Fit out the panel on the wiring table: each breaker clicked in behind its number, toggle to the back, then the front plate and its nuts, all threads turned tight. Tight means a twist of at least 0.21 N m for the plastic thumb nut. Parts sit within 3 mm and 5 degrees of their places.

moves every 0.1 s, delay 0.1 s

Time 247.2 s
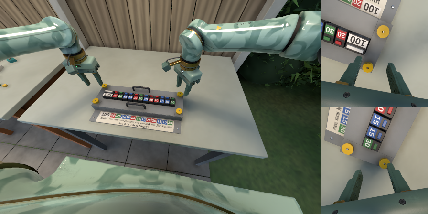C556 R524595337500600500446500584050e583524298 L419595349500600500401500488051e378532290 E509556

R502499512500456499500 L501499509500454500500
R502499513500459499500 L501499509501454500500
R502501512500464500500 L501500509501455500500
R502504512500475500500 L501500510500458500500
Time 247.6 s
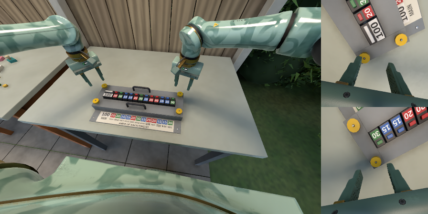C556 R524595343500600500406500535050e580523299 L420595354500600500432500427051e381529293 E509556

R502508511500485500500 L502500511500462501500
R501510506501493500500 L502504511500472501500
R501510501501498500500 L501508510501483500500
R501506500 L500510505501492500500
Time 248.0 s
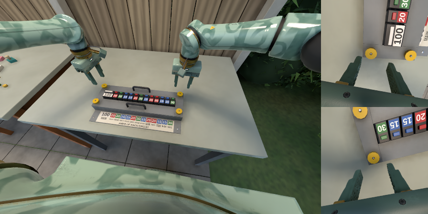C557 R525599346500600500401500516050e578525300 L420597359500600500475499403051e384528297 E509556

R500502500 L500510501
L500506499
L500502499
hold
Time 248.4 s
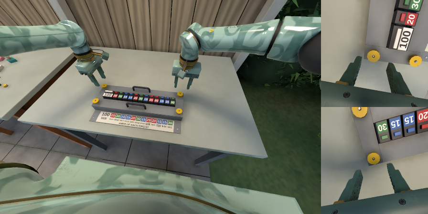C556 R525600347500600500401500516050e578526300 L420601360500600500479500402051e385529298 E509556

hold
R498510493500494500496 L502507501500494500495
R497521488500488499494 L503515502500487500493
R499524492500485499500 L502519501500484500500
R500521498500485500494 L501519500500484500495
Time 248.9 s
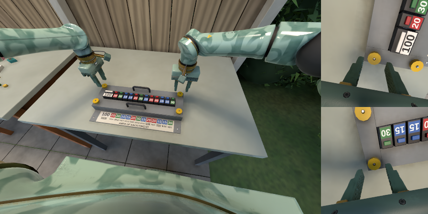C556 R524605344500600500400500507044e578528301 L421604360500600500489500401044e386531299 E509556

R500516499500485500500 L500515499500485500500
R500510499500491500484 L500510499500490500484
R500505499500515500500 L500505499500514500500
R500503500500541501500 L500503500500541499500e500504501
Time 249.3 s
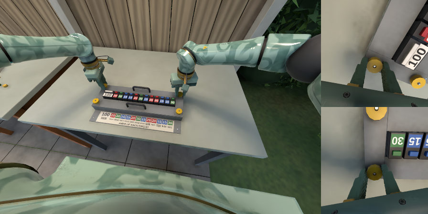C556 R524612344500600500401500487029e577532301 L421610360500600500509500400028e387533301 E509556

R500503500499553501500 L500503500500553499500
R500503499499556501492 L500503500500556499493
R500503499500556500500 L500503500500556499504
R501503499500557501500 L500503500500557499500
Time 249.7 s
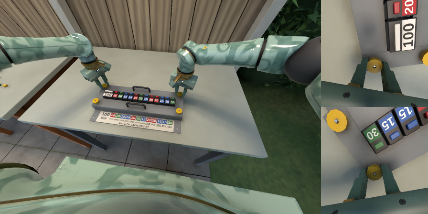C556 R524612344500600500416500554029e578533301 L421610361500600500443500418028e387534300 E509556

R501503499500557501500 L500503500500557499500
R501503499500556501500 L500503500500556500500
R501503499500556501500e503511499 L500503500500556500500e499505500
R501503499499556500500 L500503500499556499500
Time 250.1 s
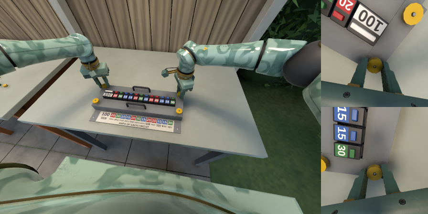C556 R524612344500600500484500599029e579535301 L421610360500600500401500488028e386538299 E509556

R501503498499556500500 L500502500499556499500
R501503498500556501500 L499502500500556499500
R501503498500557501500 L500502500500556499500
R501503498499557500500 L500502500500557500500
